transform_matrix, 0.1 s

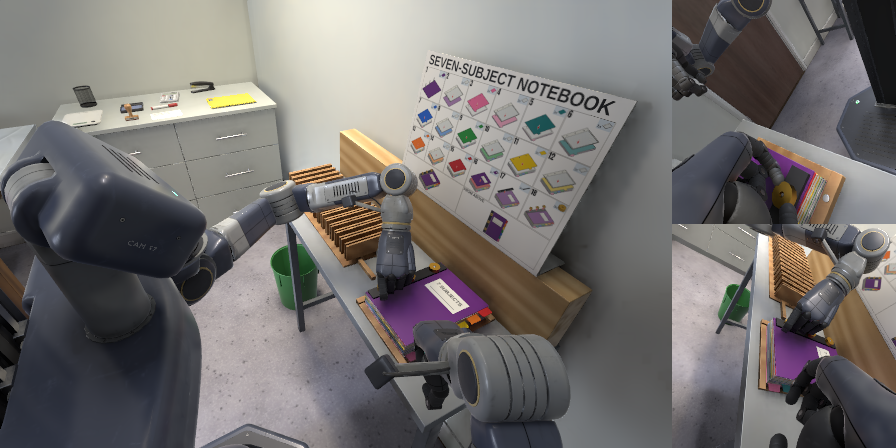R 369 -147 115, 0 0 -100, 46 89 0, 19, tips 17 24 106, 17 70 108, 6 44 74, -10 41 66, -21 39 60. L 454 72 45, 0 0 -100, 58 82 0, 10, tips 18 -29 107, 18 -63 109, 6 -45 63, -11 -43 56, -22 -42 51. Base. Camera 133 -320 594, 37 71 -60, 88 -47 -1
right matrix: -0.888 0.460 0.002 0.369 0.460 0.888 -0.003 -0.147 -0.003 -0.001 -1.000 0.115; gripper: 0.019; thumb: 0.017 0.024 0.106; index: 0.017 0.070 0.108; middle: 0.006 0.044 0.074; ring: -0.010 0.041 0.066; little: -0.021 0.039 0.060
left matrix: -0.817 0.576 0.000 0.454 0.576 0.817 0.001 0.072 0.001 0.001 -1.000 0.045; gripper: 0.010; thumb: 0.018 -0.029 0.107; index: 0.018 -0.063 0.109; middle: 0.006 -0.045 0.063; ring: -0.011 -0.043 0.056; little: -0.022 -0.042 0.051
base: 0.000 0.000 0.000

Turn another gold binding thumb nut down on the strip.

right matrix: -0.888 0.460 0.003 0.368 0.460 0.888 -0.003 -0.147 -0.004 -0.002 -1.000 0.115; gripper: 0.018; index: 0.017 0.071 0.108
left matrix: -0.899 0.438 -0.001 0.454 0.438 0.899 0.001 0.073 0.001 0.000 -1.000 0.045; gripper: 0.014; thumb: 0.018 -0.026 0.107; index: 0.018 -0.067 0.109; ring: -0.011 -0.043 0.055
